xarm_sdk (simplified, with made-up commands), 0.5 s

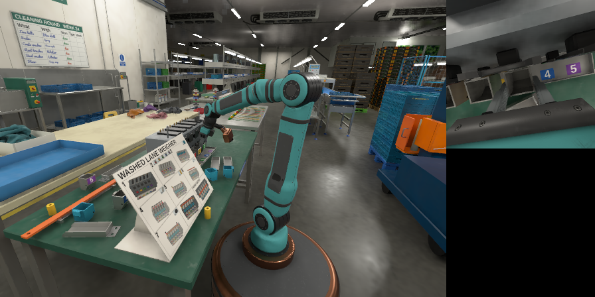R 515 264 104, 16 27 -95, 88 -48 1, 49. Base. Camera -708 437 531, 91 -23 -34, -24 -97 2
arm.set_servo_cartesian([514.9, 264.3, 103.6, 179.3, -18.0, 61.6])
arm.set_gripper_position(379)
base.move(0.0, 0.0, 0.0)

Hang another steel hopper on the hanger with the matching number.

arm.set_servo_cartesian([514.9, 264.4, 103.3, 179.3, -18.0, 61.6])
arm.set_gripper_position(557)
base.move(0.0, -0.1, 0.0)
